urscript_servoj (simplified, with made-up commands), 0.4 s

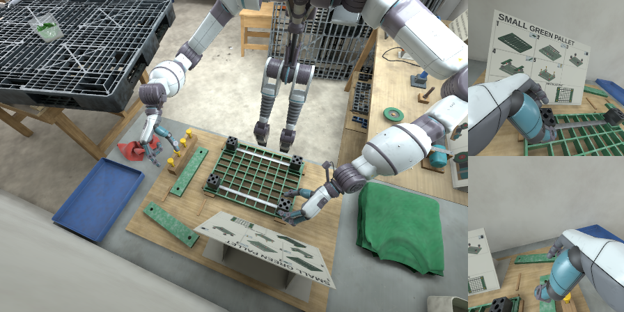R joints 20 41 -5 106 50 -55 51, 701 -326 984, 25 64 -73, 93 -37 -1, 49, tips 21 12 153, 21 108 155, 9 54 93. L joints 78 57 -104 94 59 -1 77, 694 185 880, 2 -76 -65, -100 -4 1, 61, tips 21 -17 153, 30 -98 155, 6 -98 155. Torso joints 555. Base. Camera 1027 136 1726, -48 -23 -85, -37 93 -5
right: servoj([0.3505, 0.7182, -0.0867, 1.8504, 0.8710, -0.9557, 0.8913])
right: rq_move(150)
right: set_thumb([0.021, 0.012, 0.153])
right: set_index([0.021, 0.108, 0.155])
right: set_middle([0.009, 0.054, 0.093])
left: servoj([1.3530, 0.9966, -1.8154, 1.6472, 1.0376, -0.0104, 1.3416])
left: rq_move(125)
left: set_thumb([0.021, -0.017, 0.153])
left: set_index([0.030, -0.098, 0.155])
left: set_middle([0.006, -0.098, 0.155])
set_torso([0.555])
set_base([0.000, 0.000, 0.0000])

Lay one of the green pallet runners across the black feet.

right: servoj([0.5842, 0.6149, -0.2429, 1.5580, 0.8901, -0.9165, 0.7245])
right: rq_move(155)
right: set_thumb([0.021, 0.011, 0.153])
right: set_index([0.021, 0.104, 0.154])
right: set_middle([0.008, 0.054, 0.093])
left: servoj([1.2513, 1.1179, -1.5588, 1.8159, 0.9449, -0.2110, 1.4226])
left: set_index([0.030, -0.097, 0.155])
left: set_middle([0.006, -0.099, 0.155])
set_base([0.000, 0.000, 0.0001])
